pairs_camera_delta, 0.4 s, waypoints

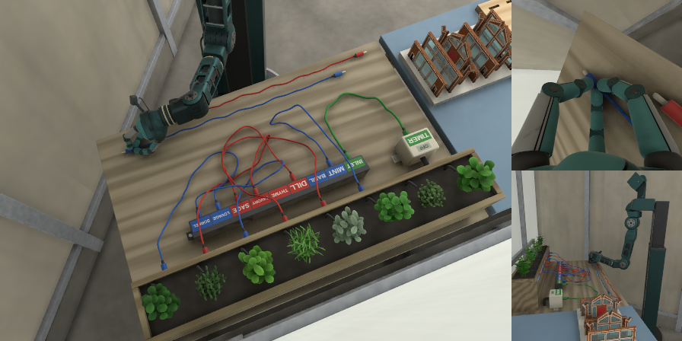R -368 -73 1165, -64 50 58, 68 3 73, 6, tips 0 -15 152, 9 5 152, -9 5 152. Base. Camera 1057, -4 -36 -93

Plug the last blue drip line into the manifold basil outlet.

position x=+79 y=-44 z=-122 rotation rx=-12.4 ry=-6.8 rz=-13.2 grip=-6 thumb thumb_x=+0 thumb_y=+0 thumb_z=+0 index index_x=-13 index_y=-7 index_z=-8 middle middle_x=+13 middle_y=-7 middle_z=-8 | base forward=+0 left=+0 turn_left=+0.0
